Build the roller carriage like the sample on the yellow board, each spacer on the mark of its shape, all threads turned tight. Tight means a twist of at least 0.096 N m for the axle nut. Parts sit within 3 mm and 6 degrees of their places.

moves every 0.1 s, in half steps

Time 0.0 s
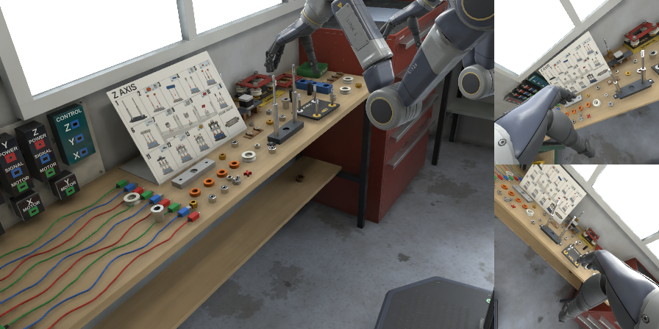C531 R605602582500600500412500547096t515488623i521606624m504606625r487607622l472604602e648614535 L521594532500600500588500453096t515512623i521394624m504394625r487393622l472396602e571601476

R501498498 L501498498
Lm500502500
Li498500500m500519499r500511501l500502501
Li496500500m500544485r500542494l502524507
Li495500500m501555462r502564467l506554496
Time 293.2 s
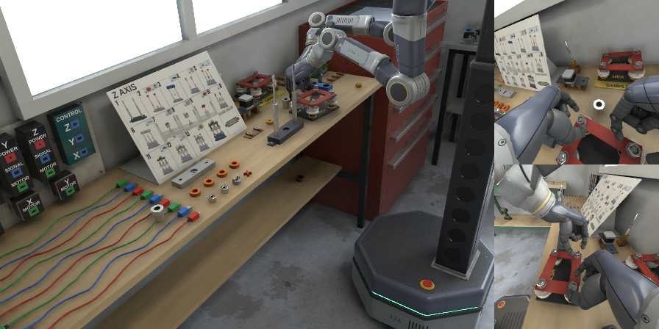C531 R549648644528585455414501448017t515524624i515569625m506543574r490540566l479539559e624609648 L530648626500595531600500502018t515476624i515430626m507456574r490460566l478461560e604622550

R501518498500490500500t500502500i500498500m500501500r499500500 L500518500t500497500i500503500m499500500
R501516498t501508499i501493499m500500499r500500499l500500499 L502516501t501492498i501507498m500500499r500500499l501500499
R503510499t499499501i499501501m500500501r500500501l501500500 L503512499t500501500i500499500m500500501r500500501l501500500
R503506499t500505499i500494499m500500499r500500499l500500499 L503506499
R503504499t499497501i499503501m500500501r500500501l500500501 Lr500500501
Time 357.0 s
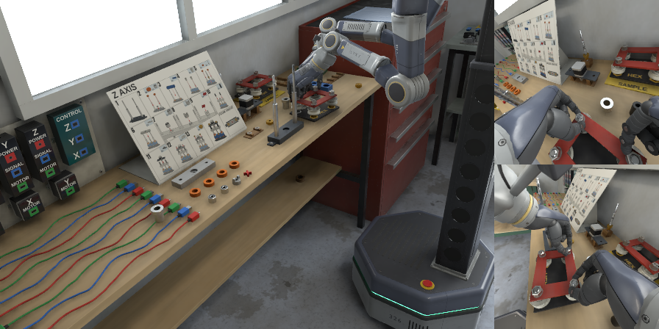C531 R548652642510585448402501482004t513531624i516558625m506544571r490540562l479539557e633615641 L530652623496595530599500514004t516467624i516440625m506456570r490459562l479460556e603622549

R512500499500588500500m500500497r500500497 L500500500500584500500m500500497r500500497l500500498
R510500498499582502500t505513497m500500497r500500497l500500498 L500500500500578500500
R510500498499576502500t505512497m500500497r500500497l500500498 L500500500503572499500m500500497r500499497l500499498
R508498497499556502500 L500498500502552501500
R504498496499526502500t503511497m500500497r499501498l500501498 L502498501502524501500
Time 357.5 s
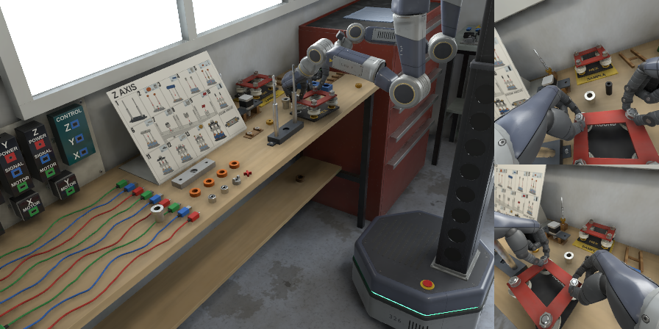C531 R549652642476585453411500546004t514533624i516560626m506544566r491540558l479539553e659622634 L530652623514595527589500454004t516467624i516440626m506456566r490459558l478459553e604621546

Lm500500497r500499498l500499498
L503498499
Rm500501498r500501499l500501499 L503498499500500500500
Lm500499499r499499499
hold
Rr500501499l500501499
hold
L505496498
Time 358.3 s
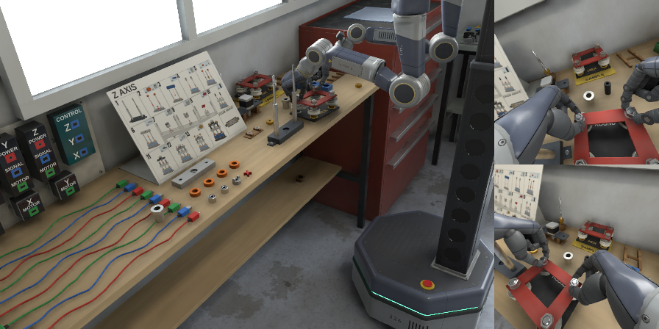C531 R549652642476585453411500546004t514533624i516559626m506545563r490542556l478542551e660622634 L530652623514595527588500453005t515467624i516440626m506455563r489457556l478458551e604621547

hold
hold
hold
R501498498500486500500t502506499i501493498 L505498498500486500500t501495498i501507498
R498498499500466500500t500499500i500499500 L505498498500466500500t501500500i500501500
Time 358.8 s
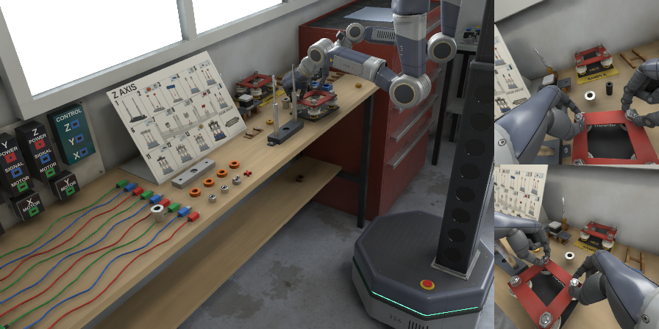C531 R549652642480585451408501539005t514532624i516560626m506545563r490542556l478542551e658622634 L530652623512595528592500461005t514467624i516439626m506455563r489457556l478458551e604621546

R496500500500444500500t500498500i500501500 L505498498500446500500t500502500i500499500
R494500499500428500500t500498500i500503500 L505498498500432500500t501503500i500498499
R494500499502418501500t500497500i500504500 L505500498500424500500t500504500i499498499
R494500499502414501500 L506498501500420500500t500502500
R494500499502416501500 L504498500500420500500i500499500
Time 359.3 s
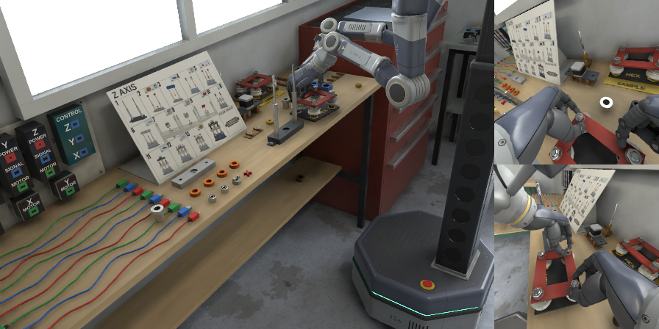C531 R548652641517585450405500468012t515528625i516564626m506545563r490542556l478542551e634615640 L531652623492595530596500527010t515470624i515435625m506455563r489457556l478458551e603622548

R494498499502420501500t498499499 L505498503500424500500
R498498499500446500500 L506498501500450500500m500502503r500500503l500501503
R503498499500480500500 L503498499500480500500m500501503r500501504
Rt500501500m500500502r500499502l500499501 Lt500501500m500501507r500502507l501502506
Rt501501500m500500504r500497503l500500503 Lm500499505l500501503
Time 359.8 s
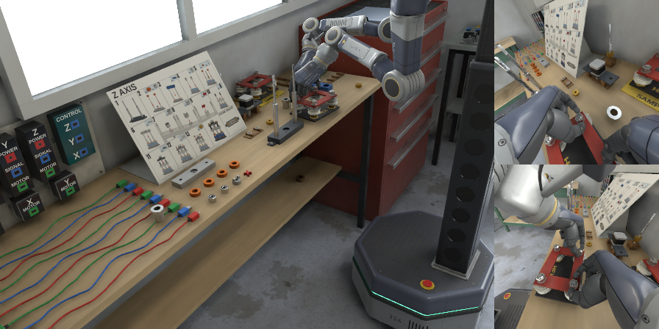C531 R548652642532585458420500439012t514528624i515565626m506545564r490541557l478542551e619606648 L531651623483595526584500555010t515471624i516434626m506456568r490459562l478460556e603622559

R503500499m500499504r500499506l500499504 Lm500500504r500499503l500500503
Rm500499507l501498506 Lm500500502r500500502l500500502
Rr500500503 Li499501500m500500502r500500502
R502500501m500501504r500500502l500499502 L500502500m500500502r500501502
Rm500500502r500500502l500500502 L500502500i500501500m500500502l501500501
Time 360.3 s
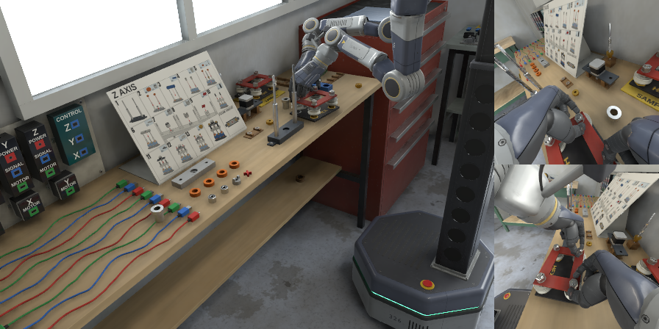C531 R548652642532585458420500440011t514528624i516565626m506544572r490540563l478540558e619606648 L531652623483595526584500555011t515471624i515435626m506456572r490459565l478460558e603622559

R503500499m500500502r500500502 Lm500500502
Rm500500502r500500502 Lm500500502r500500501
Rm500500502r500500502 Lt501500501m500500502l500501501
Rt501504501i501493500l501499501 Lt500496501i500506500
Ri500493500
Ri500492499 L501500498t500494500i500506500
